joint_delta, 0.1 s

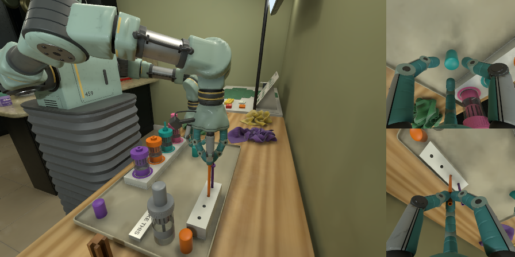R joints 108 15 -124 61 -86 89 83, 627 -148 175, 0 0 -100, -29 96 0, 2, tips 0 -10 146, 7 4 147, -8 4 146. L joints 77 28 -83 101 -139 114 -73, 490 108 78, 0 0 -100, -30 -95 0, 45, tips 0 31 146, 27 -15 147, -26 -15 147. Torso joints 405. Base. Camera 739 -537 431, -35 85 -39, 93 37 -2

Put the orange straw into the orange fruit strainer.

R548504505533506533485498t500512494i484491489m516491489 L500500500500500500500501t500500500i500500500m500500500 B500500500
